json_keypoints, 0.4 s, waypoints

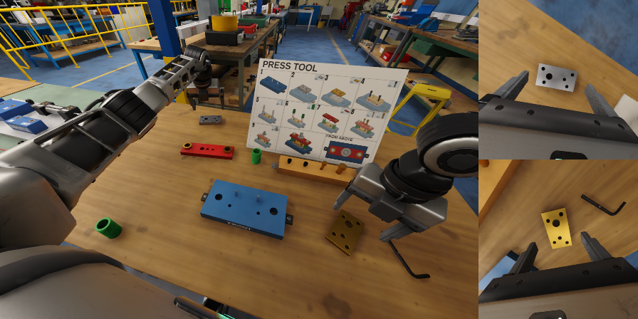R 340 -174 74, 0 0 -100, -44 -90 0, 85. L 675 355 79, 33 12 -93, 36 -93 0, 110. Base. Head 19 46. Camera 116 26 409, 66 22 -72, 32 -95 0
{"right": {"points": [339.6, -174.1, 194.4, 362.8, -126.5, 74.6, 316.3, -220.7, 74.2]}, "left": {"points": [635.3, 340.2, 191.0, 698.4, 294.4, 78.9, 652.1, 415.9, 78.7]}, "base": [0.0, 0.0, 0.000], "head": [0.328, 0.800]}

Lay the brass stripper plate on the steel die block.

{"right": {"points": [339.7, -174.0, 194.4, 362.9, -126.5, 74.6, 316.4, -220.6, 74.2]}, "left": {"points": [637.7, 340.0, 128.3, 701.3, 295.3, 16.1, 653.6, 416.2, 16.1]}, "head": [0.330, 0.799]}
